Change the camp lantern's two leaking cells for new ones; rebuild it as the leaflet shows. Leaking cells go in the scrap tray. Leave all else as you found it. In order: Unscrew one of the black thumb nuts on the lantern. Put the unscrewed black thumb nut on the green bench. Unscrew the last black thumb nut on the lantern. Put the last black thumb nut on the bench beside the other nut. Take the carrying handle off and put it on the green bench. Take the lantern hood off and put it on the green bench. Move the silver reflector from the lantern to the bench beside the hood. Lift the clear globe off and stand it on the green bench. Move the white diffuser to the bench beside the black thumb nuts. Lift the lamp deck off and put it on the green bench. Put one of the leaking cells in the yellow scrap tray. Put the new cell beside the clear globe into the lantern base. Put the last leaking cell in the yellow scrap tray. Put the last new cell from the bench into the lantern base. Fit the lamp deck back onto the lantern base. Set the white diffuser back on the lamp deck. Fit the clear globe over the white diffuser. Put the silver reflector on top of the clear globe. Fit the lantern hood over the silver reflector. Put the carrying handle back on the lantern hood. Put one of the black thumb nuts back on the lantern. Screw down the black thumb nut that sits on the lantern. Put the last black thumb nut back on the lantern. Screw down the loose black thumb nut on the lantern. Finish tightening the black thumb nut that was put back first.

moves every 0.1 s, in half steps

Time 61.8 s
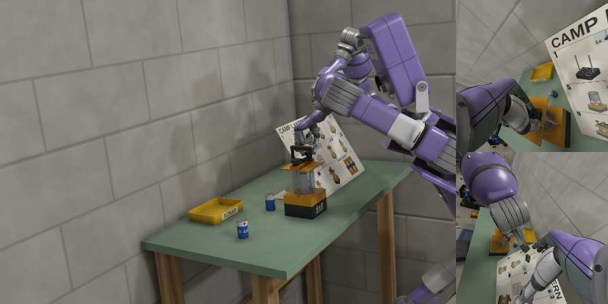C513 R587570721500600500406500467096t515488623i521606624m504606625r487607622e625583769 L558607685502598483599500514010t515471624i516435625m507456567r490460558e578555622

L500498500500518500500
L502498500500550500500t500501500i500498500
L502500498500576500500t500502500i500498500
L502502498500594498500t500504500i500496500m500500501r500500501e471516416
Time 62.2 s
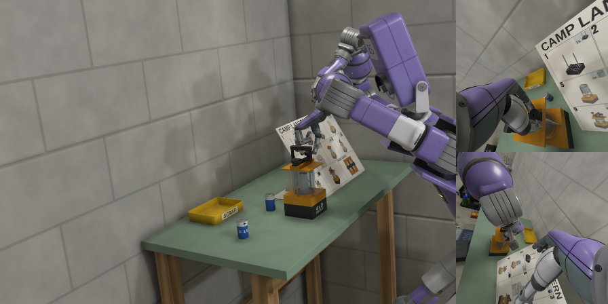C513 R587570721500600500406500467096t515488623i521606624m504606625r487607622e625583769 L558607685496598482598500482014t516473625i515433625m507456568r490460559e575556614

L502502498500600498500t499505500m500500502r500500503
L504500499500604500500t499503500m499500505r500500505
L504502499500602500500e472552418
L502502498500602498500r500500503
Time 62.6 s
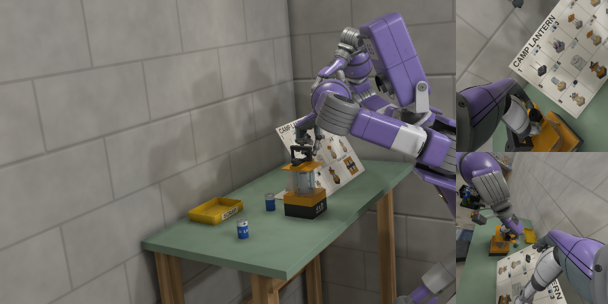C513 R587570721500600500406500467096t515488623i521606624m504606625r487607622e625583769 L559607685486598487566500425019t515477625i515430625m506457571r490460564e569564596

L500500498502592498500m500500502
L500502498502576498500t500497500i499502500r500500501
L500502500502546498500t500491500i500507500
L500500500500516498500t500487500i500512500
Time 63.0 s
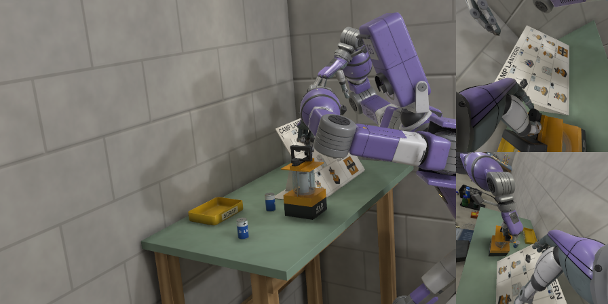C513 R587570721500600500406500467096t515488623i521606624m504606625r487607622e625583769 L559608685482598498510500400017t515476625i515430626m506457574r490460566e565575589

L500500500500482500500t500496499i500505499e506480501
L500500502500452500500t501493497i501508497m500500498r500500498
L500500502500424500500t502487495i502513495m500500497r500500497
L498498502500406500500m500500497r500500497
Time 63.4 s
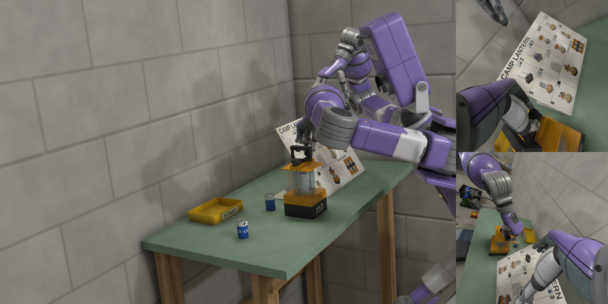C513 R587570721500600500406500467096t515488623i521606624m504606625r487607622e625583769 L559608685484598493539500408009t514470624i515435625m506456572r490460564e567568592

L498496502500400500500t502487497i502514496m500500497r500500497e527436565
L498496502500396500500m500500497r500500497
L498496502500396502500m500500497r500500497
L496496501500398502500m500500497r500499497e533468593
